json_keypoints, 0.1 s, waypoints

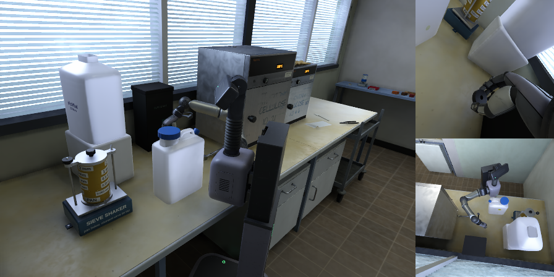R 488 -274 161, 1 2 -100, 66 75 2, 27, tips 13 19 105, 17 58 105, 3 59 105, -11 53 102. Base. Camera -183 929 769, 31 -86 -41, -93 -36 5
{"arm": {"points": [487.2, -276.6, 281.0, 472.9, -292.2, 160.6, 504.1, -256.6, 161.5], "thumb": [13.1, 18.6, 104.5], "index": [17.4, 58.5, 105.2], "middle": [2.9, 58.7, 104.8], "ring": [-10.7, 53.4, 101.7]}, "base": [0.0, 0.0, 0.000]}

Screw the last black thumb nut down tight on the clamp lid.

{"arm": {"points": [487.2, -276.7, 295.2, 478.0, -286.5, 174.9, 499.1, -262.5, 175.6], "thumb": [14.1, 31.6, 101.5], "index": [17.4, 51.5, 103.2], "middle": [3.2, 54.8, 104.0], "ring": [-10.7, 54.2, 101.8]}, "base": [0.0, -0.3, -0.001]}
